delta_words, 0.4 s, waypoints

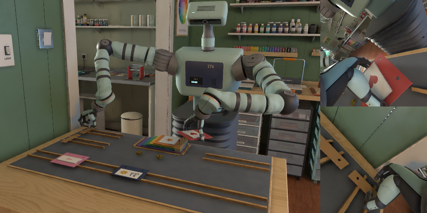R -356 456 1355, -3 100 2, -92 -3 38, 21, tips 13 16 90, 14 63 91, 5 36 62. L 146 399 1106, -9 100 -1, 43 3 -90, 81, tips 13 22 97, 18 -100 98, 4 -99 100. Base. Camera 1267, 0 24 97, 100 -2 0

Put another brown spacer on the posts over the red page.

R right 0 open 1t500500500i500500500m499500500 L left 28 up 1 away 19 cw 13t500500500i500502501m500502501
